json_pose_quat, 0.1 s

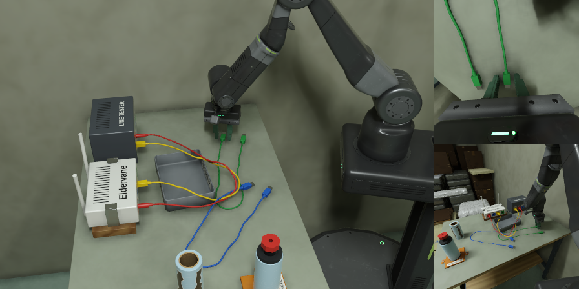R 549 -40 16, 0 -14 -99, 100 0 0, 32. Base. Camera 345 1195 939, 14 -78 -61, -98 -18 0
{"arm": {"position": [0.549, -0.040, 0.016], "rotation": [0.048, 0.705, 0.706, -0.050], "gripper": 0.032}, "base": [0.000, 0.000, 0.000]}

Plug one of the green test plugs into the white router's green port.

{"arm": {"position": [0.549, -0.040, 0.014], "rotation": [0.048, 0.704, 0.706, -0.050], "gripper": 0.000}}
